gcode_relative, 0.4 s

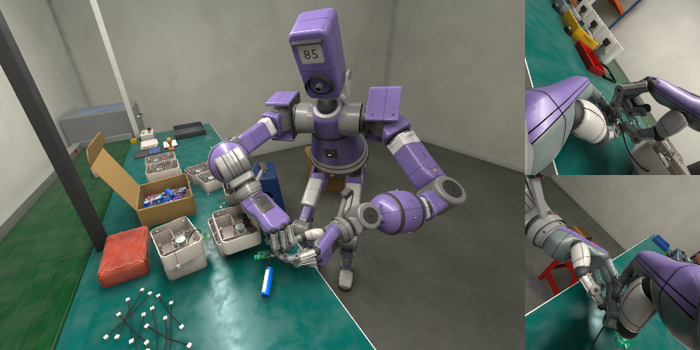R 682 14 62, 4 11 -99, 43 90 12, 0, tips 18 36 107, 18 59 108, 6 43 74, -10 40 66. L 671 18 59, 29 -95 -9, -95 -30 6, 8, tips 14 -43 123, 15 -77 126, 4 -55 124, -10 -40 66. Camera 1087 201 479, -79 -42 -45, -42 90 -9

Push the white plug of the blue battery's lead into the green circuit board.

T1 G91 G1 X-0.9 Y-1.9 Z1.3 A1.2 B2.6 C0.6 S0.5
T2 G91 G1 X0.0 Y0.0 Z0.0 A0.0 B0.0 C0.0 S0.0
